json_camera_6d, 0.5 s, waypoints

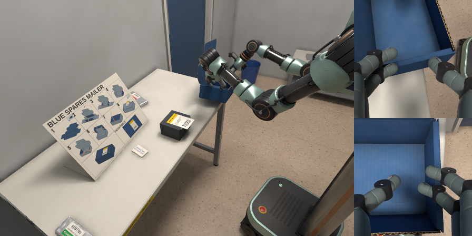R 303 -253 1301, -51 58 64, 42 -49 77, 27, tips 0 -25 145, 12 24 146, -12 14 144. L 211 -172 1127, 30 37 88, 73 50 -46, 40, tips 0 29 145, 12 -28 147, -12 -28 146. Base. Camera 750, -6 -76 -64
{"right": {"position": [0.303, -0.253, 1.301], "rotation": [-0.754, -0.656, -0.003, 0.418, -0.485, 0.768], "gripper": 0.027, "thumb": [0.000, -0.025, 0.145], "index": [0.012, 0.024, 0.146], "middle": [-0.012, 0.014, 0.144]}, "left": {"position": [0.211, -0.172, 1.127], "rotation": [0.609, -0.784, 0.121, 0.734, 0.500, -0.459], "gripper": 0.040, "thumb": [0.000, 0.029, 0.145], "index": [0.012, -0.028, 0.147], "middle": [-0.012, -0.028, 0.146]}, "base": [0.000, 0.000, 0.000]}

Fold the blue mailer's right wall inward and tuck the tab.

{"right": {"position": [0.307, -0.232, 1.319], "rotation": [-0.758, -0.651, 0.025, 0.422, -0.462, 0.780], "gripper": 0.034, "thumb": [0.000, -0.025, 0.146], "index": [0.012, 0.024, 0.146], "middle": [-0.012, 0.027, 0.147]}, "left": {"position": [0.210, -0.163, 1.101], "rotation": [0.609, -0.784, 0.123, 0.731, 0.494, -0.471], "gripper": 0.040, "thumb": [0.000, 0.030, 0.145], "index": [0.012, -0.028, 0.147], "middle": [-0.012, -0.029, 0.147]}, "base": [0.000, 0.000, 0.000]}
